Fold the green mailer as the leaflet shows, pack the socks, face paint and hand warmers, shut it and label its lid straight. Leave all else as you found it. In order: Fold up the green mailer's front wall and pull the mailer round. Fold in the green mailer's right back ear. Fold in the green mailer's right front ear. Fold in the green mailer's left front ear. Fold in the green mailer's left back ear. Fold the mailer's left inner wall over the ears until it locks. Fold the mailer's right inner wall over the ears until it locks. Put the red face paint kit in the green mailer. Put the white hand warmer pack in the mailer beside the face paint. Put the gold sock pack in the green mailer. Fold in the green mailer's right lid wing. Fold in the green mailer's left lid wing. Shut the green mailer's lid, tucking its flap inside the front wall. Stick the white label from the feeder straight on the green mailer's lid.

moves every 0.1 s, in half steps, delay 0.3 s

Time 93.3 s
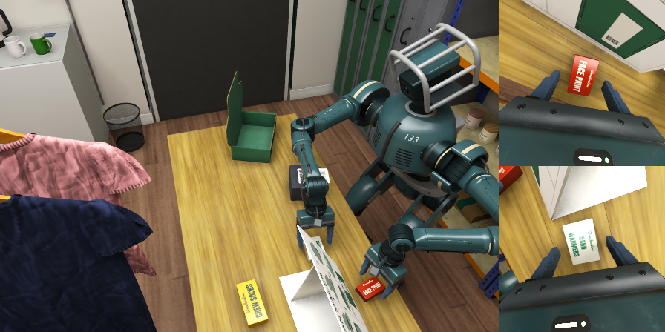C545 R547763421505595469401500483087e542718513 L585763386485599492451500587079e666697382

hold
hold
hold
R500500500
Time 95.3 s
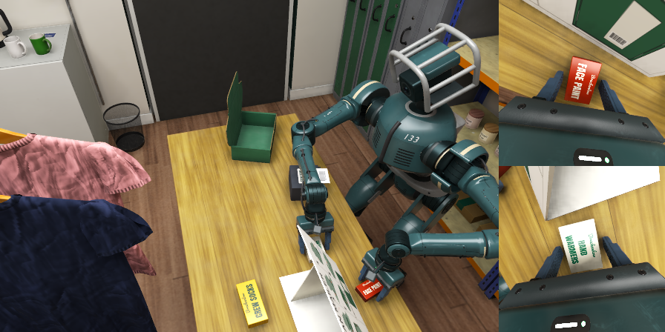C545 R547769420505595469401500483075e542720512 L584768386485598492451500587067e665699382

hold
R500500500500500500497 L500500500500500500497
hold
R500500500500500500497 L500500500500500500497
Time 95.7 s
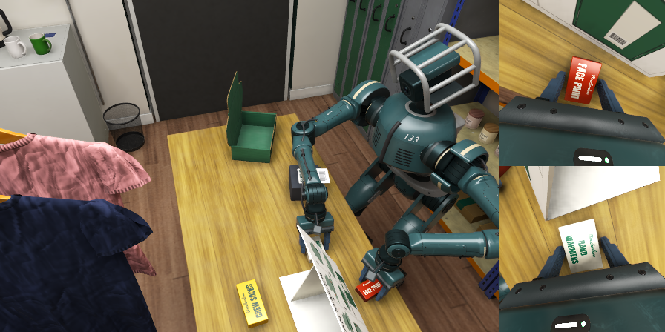C545 R547769420505595469401500483069e542720512 L584768386485598492451500587061e665699382

hold
R500500500500500500497 L500500500500500500497
hold
R500500500500500500497 L500500500500500500497
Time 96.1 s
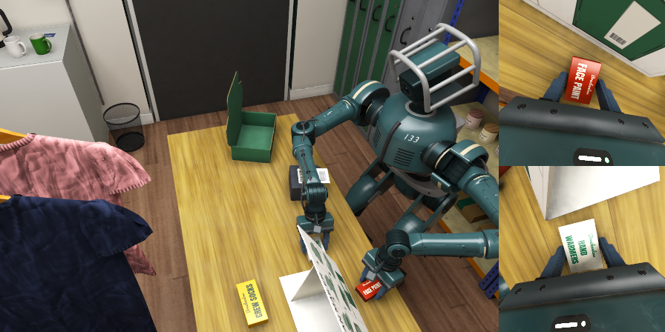C545 R547769420505595469401500483063e542720512 L584768386485598492451500587055e665699382

hold
R500500500500500500497 L500500500500500500497
hold
hold
